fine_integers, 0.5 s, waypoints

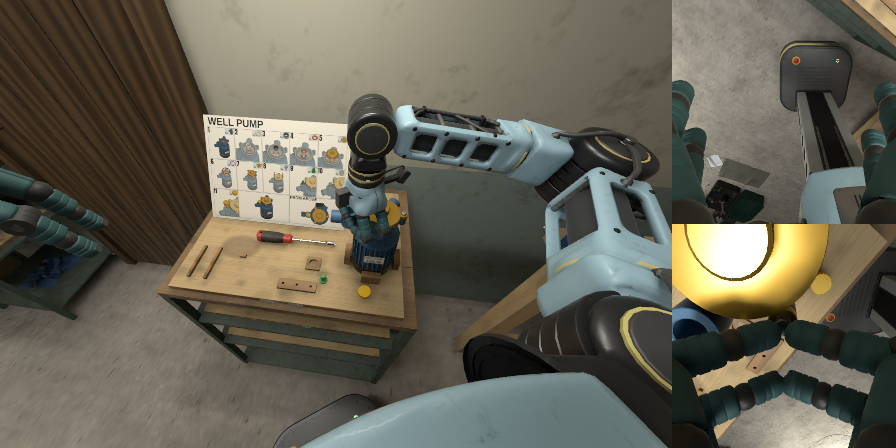R 395 -208 1008, 0 -1 -100, -100 -4 0, 1, tips 19 -9 109, 19 8 109, -19 6 109, -19 -7 109. L 362 196 1205, 0 0 -100, 0 -100 0, 112, tips 19 66 131, 19 -66 131, -19 -66 131, -19 66 131. Base. Head -24 49. Camera 124 -32 1391, 60 -27 -75, -41 -91 0
39536,-20809,100794,22643,-21693,21,129,1860,-910,10940,1857,839,10927,-1857,598,10900,-1857,-729,10882,36189,19636,120534,31404,32,-27,11170,1857,6611,13104,1857,-6607,13105,-1857,-6607,13104,-1857,6615,13101,0,0,0,-4212,8498

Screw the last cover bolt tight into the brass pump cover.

41439,-22166,100735,4789,-31017,62,0,1860,-462,10718,1857,152,10433,-1857,149,10504,-1857,-293,10484,36211,19632,120526,31403,33,-33,11170,1857,6611,13104,1857,-6607,13105,-1857,-6607,13104,-1857,6615,13101,7,5,-3,-4208,8498
